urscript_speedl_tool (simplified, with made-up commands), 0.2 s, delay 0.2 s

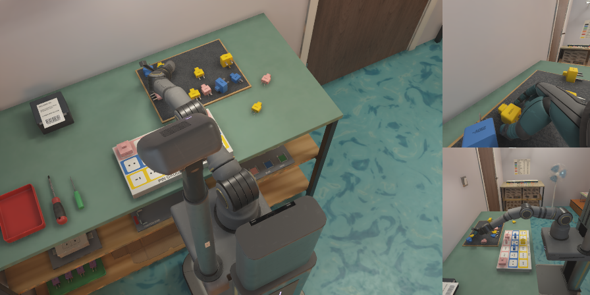R -274 1387 1221, -46 71 54, 76 0 65, 28, tips 13 11 104, 13 67 106, 5 37 62. Base. Camera 1415, -2 85 52, 100 3 0

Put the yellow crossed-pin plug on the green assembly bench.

speedl(in_tool([0.000, 0.000, 0.000, 0.00, 0.00, 0.00]), a=5)
rq_move(198)
set_thumb([0.000, 0.010, 0.000])
set_index([0.000, -0.017, 0.000])
set_middle([0.000, 0.000, 0.000])
set_base([0.000, 0.000, 0.00])
